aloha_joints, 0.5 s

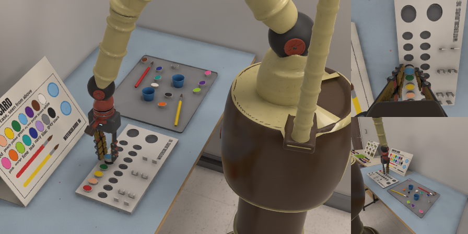R joints -10 37 42 82 0 18 110, 562 92 55, 0 0 -100, -98 19 0, 30. Torso joints 385. Base. Camera 64 1256 1284, 17 -74 -65, -97 -23 1
[-0.169, 0.652, 0.733, 1.435, 0.002, 0.314, 1.927, 0.23, 0.385, 0.000, 0.000, 0.000]

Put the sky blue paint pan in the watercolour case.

[-0.167, 0.665, 0.735, 1.426, 0.002, 0.308, 1.925, 0.20, 0.385, 0.000, 0.000, 0.000]
